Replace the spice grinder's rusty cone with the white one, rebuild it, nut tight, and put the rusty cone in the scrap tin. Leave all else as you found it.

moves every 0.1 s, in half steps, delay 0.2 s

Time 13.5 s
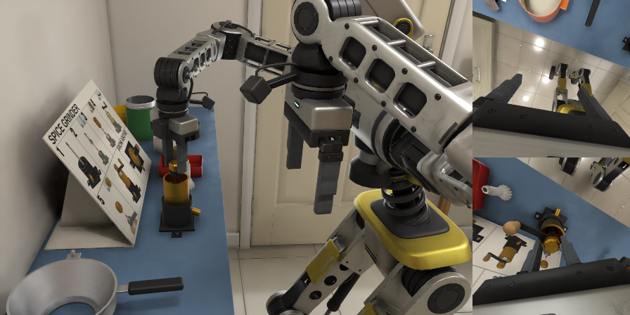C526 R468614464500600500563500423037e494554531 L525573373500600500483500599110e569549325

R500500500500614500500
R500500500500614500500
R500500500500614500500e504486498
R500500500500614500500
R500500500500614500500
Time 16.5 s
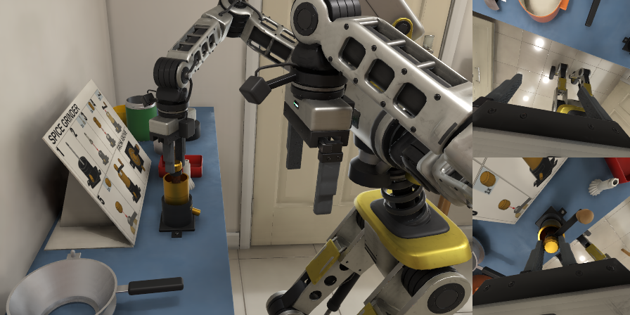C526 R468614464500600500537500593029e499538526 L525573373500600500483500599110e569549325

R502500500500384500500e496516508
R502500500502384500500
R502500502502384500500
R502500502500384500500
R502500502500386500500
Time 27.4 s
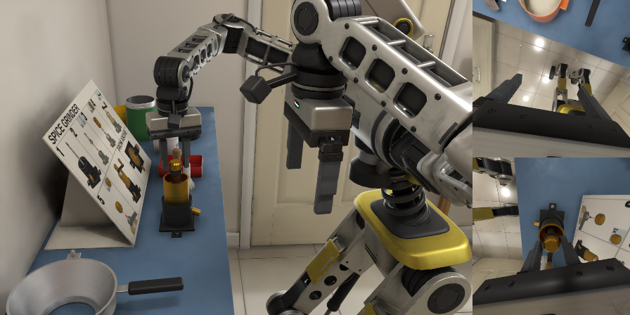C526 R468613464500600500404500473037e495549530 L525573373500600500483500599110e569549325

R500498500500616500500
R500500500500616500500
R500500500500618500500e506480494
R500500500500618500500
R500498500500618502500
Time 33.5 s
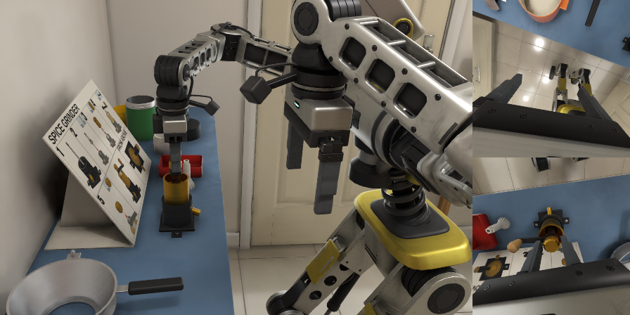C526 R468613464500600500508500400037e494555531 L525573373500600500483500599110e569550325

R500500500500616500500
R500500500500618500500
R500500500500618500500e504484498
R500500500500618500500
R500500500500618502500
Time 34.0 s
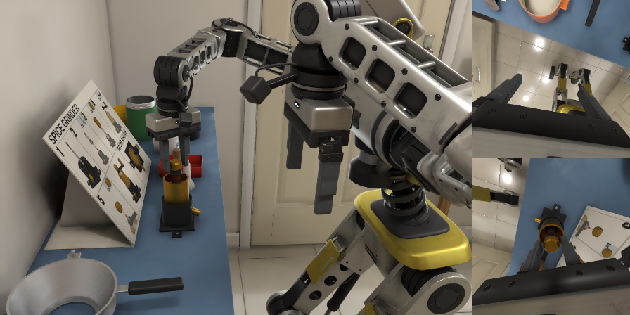C526 R468613464500600500414500448037e495552531 L525573373500600500483500599110e569550325

R500500500500618500500
R500498500500618500500e506480496
R500500500500618500500
R502500500500616500500
R500500500500616500500
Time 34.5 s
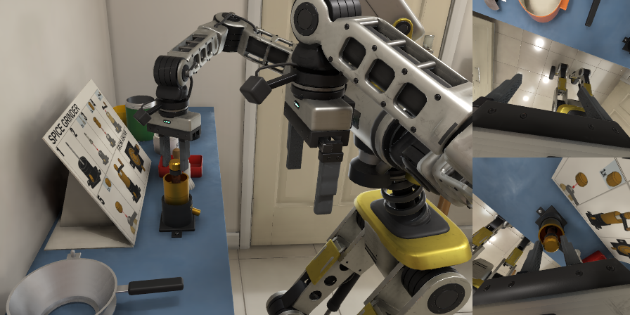C526 R468613464500600500416500554037e496548530 L525573373500600500483500599110e569550325

R500500500500618500500e506478492
R500500500500618500500
R500500500500618500500
R500500500500618500500
R500498500502618500500
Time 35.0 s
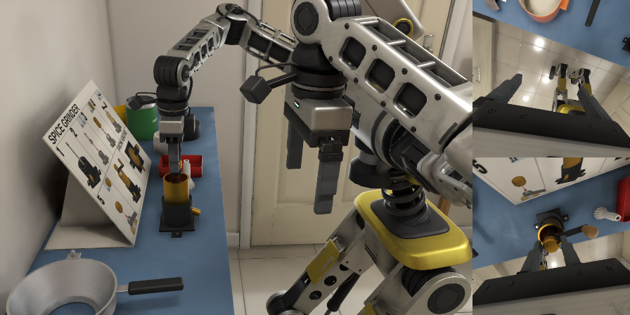C526 R468613464500600500510500599037e497543528 L525573373500600500483500599110e569549325

R500500500502616500500e508474484
R500500500500616500500
R500500500500618502463
R500500500500588500500
R500500500500540500500
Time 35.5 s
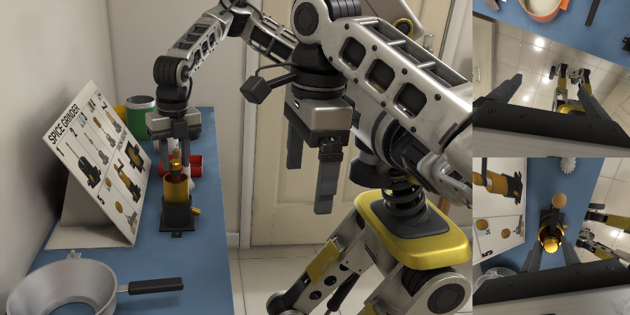C526 R468613464500600500593500536037e499537525 L525573373500600500483500599110e569550325

hold
hold
R502500500500468500500
R502500500500420500500
R502498500500390500500
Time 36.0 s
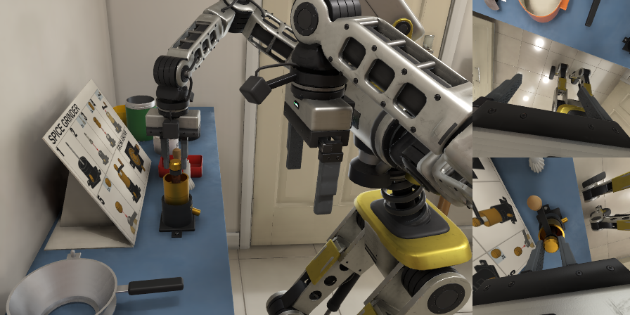C526 R468613464500600500600500496028e500535524 L525573373500600500483500599110e569550325

R502498500500382500500
R502498500500382500500e494518508
R502498500500382500500
R502498500500380500500
R502498500500380498500
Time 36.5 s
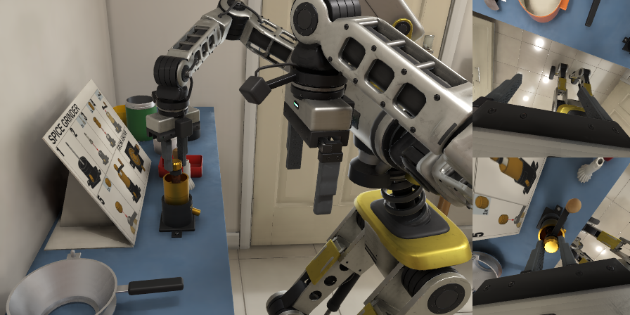C526 R468613464500600500562500578028e498540527 L525573373500600500483500599110e569550325

R502498500500382498500
R502498500500382500500e496512504
R502498502500382500500
R502498502500382500500
R502498502502382500500
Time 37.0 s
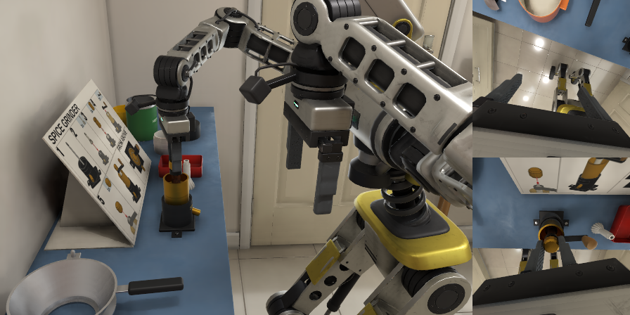C526 R468613464500600500458500591028e497545529 L525573373500600500483500599110e569550325

R502498502502382500500
R502498502500382500500e498510504
R502498502500382500500
R502498502502382500500
R500498502502382500500
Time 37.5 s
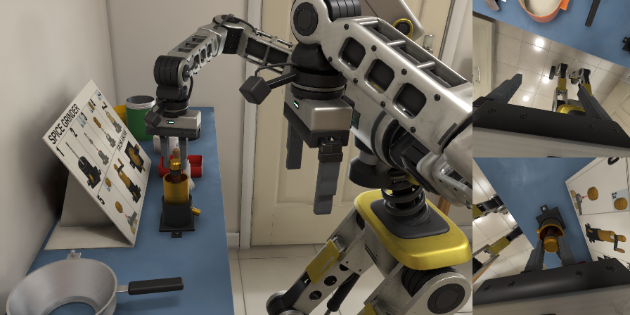C526 R468613464500600500400500503028e495550530 L525573373500600500483500599110e569550325

R500498502500382500500e498510502
R500498502500382500500
R500498502500382500500
R500498502500382500500
R500496502500382500500e498506500
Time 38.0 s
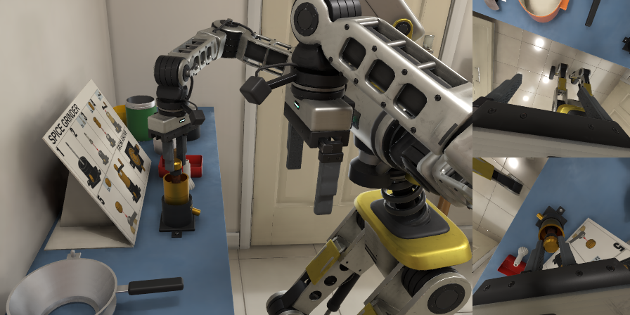C526 R468613464500600500453500412028e495553531 L525573373500600500483500599110e569550325

R500494500500382500500
R500494500500382500500
R500492500500382500500
R500498500502414500500
R500500500500460500500
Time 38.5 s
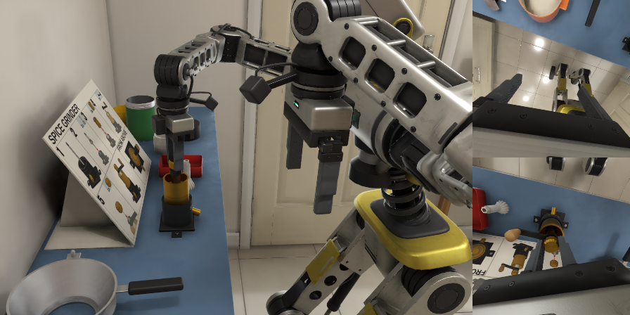C526 R468612464500600500558500418028e494557532 L525573373500600500483500599110e569549325

R500500500500490500500
R500500500
hold
R500492500
R502482500
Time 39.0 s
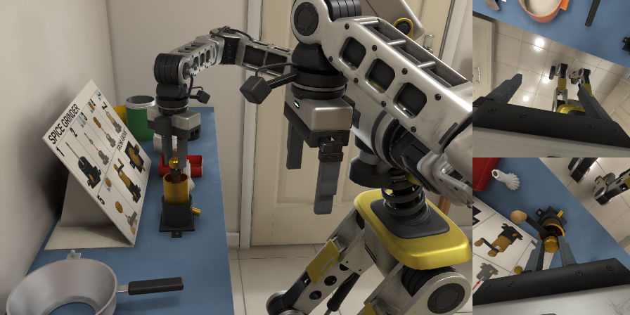C526 R468612464500600500585500447028e494558531 L525573373500600500483500599110e569549325

R508476486500524500500e502476490
R515478466500562500500
R520496447500590500500
R526520439500600500500
R528540439500602500500
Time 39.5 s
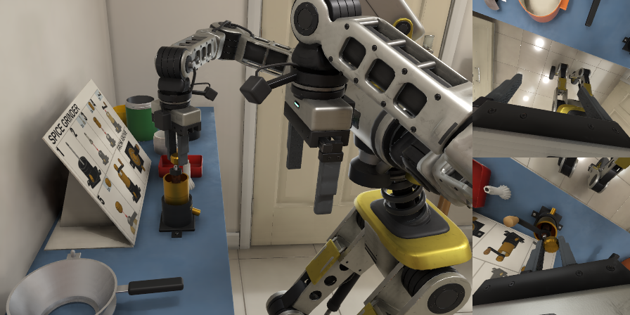C526 R471608459500600500565500424028e494554529 L525573373500600500483500599110e569550325

R526548441500602500500e488502448
R522554447498604502500
R519560453498604502500
R517568463498604500500
R513572472500604500500
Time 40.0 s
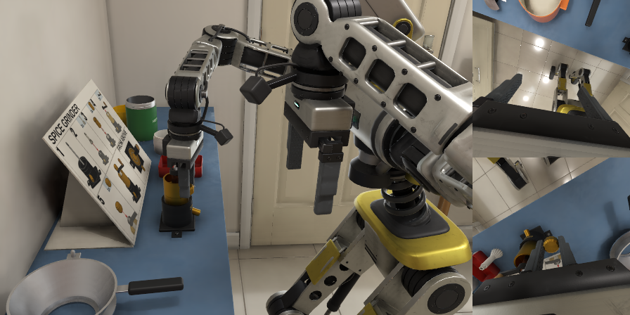C526 R477620443500600500475500403028e490554515 L525573373500600500483500599110e569550325

R509576480500604500500e493526468
R506578486498604500500e495526476
R504572494498592502500
R502562498500570502500
R500544498500544500500
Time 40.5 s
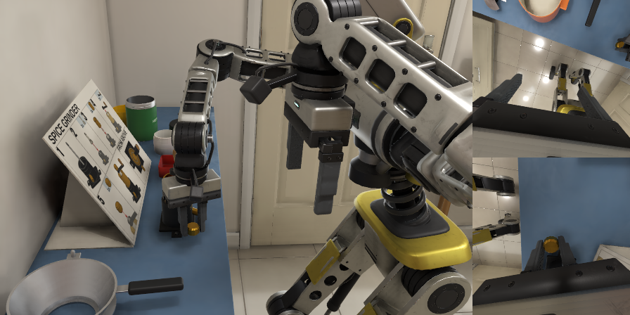C526 R480640437500600500406500466028e488561506 L525574373500600500483500599110e569549325

R500530498
R500516500500504500500
hold
hold
R500500502500500500516
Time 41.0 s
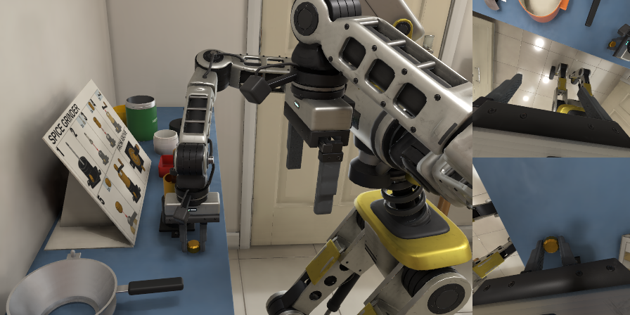C526 R480650437500600500400500492028e487567503 L525573373500600500483500599110e568550325

hold
hold
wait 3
R500478498
R500454500
R498430504
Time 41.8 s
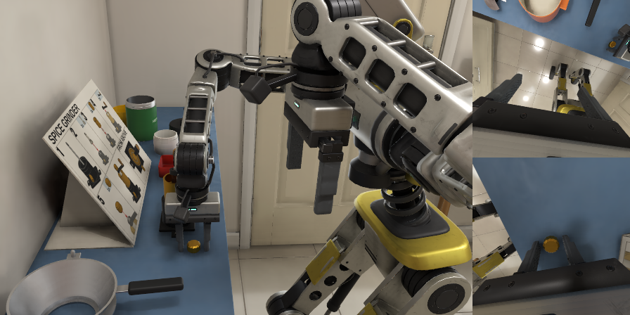C526 R480650437500600500400500493044e487567503 L525573373500600500483500599110e568550325

R494416510
R489410524
R485414536
R480424551
R474434561
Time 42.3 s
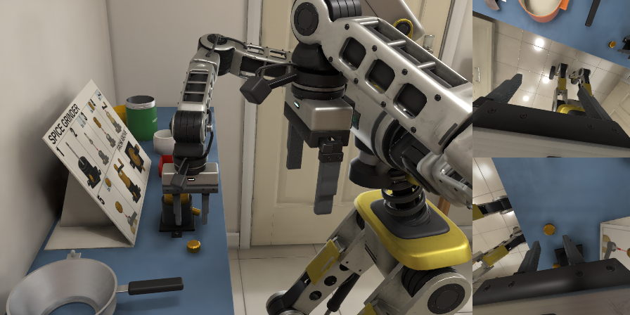C526 R479631440500600500400500492044e489557509 L525573373500600500483500599110e569550325

R470442569e520472559
R468448571
R474458561
R479470547
R487480528
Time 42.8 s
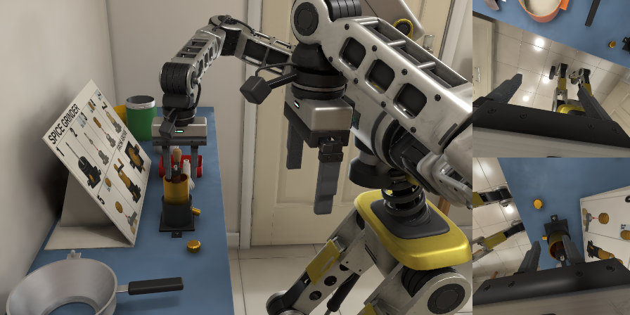C526 R472613456500600500400500492044e494549525 L525573373500600500483500599110e569550325

R492488516
R496496508
hold
hold
hold
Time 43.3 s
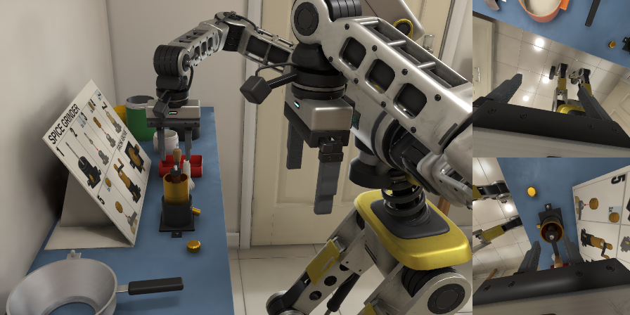C526 R469608464500600500400500492044e496548530 L525573373500600500483500599110e569550325

hold
R500516500
R500530500500502500500
R498536500
R498532500
R500524498
